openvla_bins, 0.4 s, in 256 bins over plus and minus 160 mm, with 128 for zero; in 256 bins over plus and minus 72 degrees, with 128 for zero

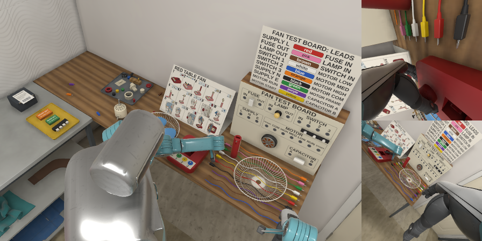R 315 358 938, -6 73 68, 44 -60 67, 96, tips 15 -12 123, 21 106 124, 4 106 125. L 88 124 1624, -78 14 60, -56 25 -79, 74, tips 17 1 125, 22 -90 125, 6 -86 126. Base. Camera 1281, 2 -70 -71

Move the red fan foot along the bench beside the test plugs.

128 128 128 128 128 128 255 128 128 128 128 128 128 128 128 128 127 129 130 130 129 127 197 137 150 129 129 107 130 128 116 130 128 128 128
